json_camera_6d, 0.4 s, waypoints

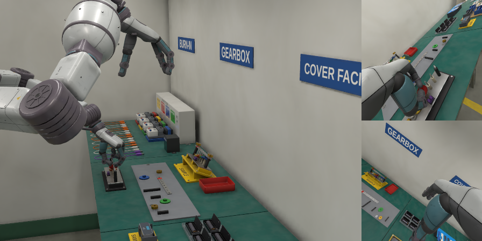R -112 -157 1408, 2 97 22, 94 -10 32, 119, tips 21 -14 152, 30 130 154, 6 130 155. L -292 199 1978, 4 98 18, -95 -1 31, 0, tips 25 -43 133, 27 -70 136, 9 -55 79. Base. Camera 691, -2 -98 -22
{"right": {"position": [-0.112, -0.157, 1.408], "rotation": [-0.335, -0.200, 0.921, 0.942, -0.097, 0.322], "gripper": 0.119, "thumb": [0.021, -0.014, 0.152], "index": [0.030, 0.130, 0.154], "middle": [0.006, 0.130, 0.155]}, "left": {"position": [-0.292, 0.199, 1.978], "rotation": [-0.305, 0.184, -0.934, -0.951, -0.013, 0.308], "gripper": 0.000, "thumb": [0.025, -0.043, 0.133], "index": [0.027, -0.070, 0.136], "middle": [0.009, -0.055, 0.079]}, "base": [0.000, 0.000, 0.000]}

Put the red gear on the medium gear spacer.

{"right": {"position": [-0.112, -0.157, 1.408], "rotation": [-0.335, -0.200, 0.921, 0.942, -0.097, 0.322], "gripper": 0.119, "thumb": [0.021, -0.014, 0.152], "index": [0.030, 0.130, 0.154], "middle": [0.006, 0.130, 0.155]}, "left": {"position": [-0.292, 0.208, 1.980], "rotation": [-0.305, 0.184, -0.934, -0.951, -0.012, 0.308], "gripper": 0.000, "thumb": [0.025, -0.047, 0.131], "index": [0.028, -0.066, 0.133], "middle": [0.009, -0.055, 0.079]}, "base": [0.000, 0.000, 0.000]}
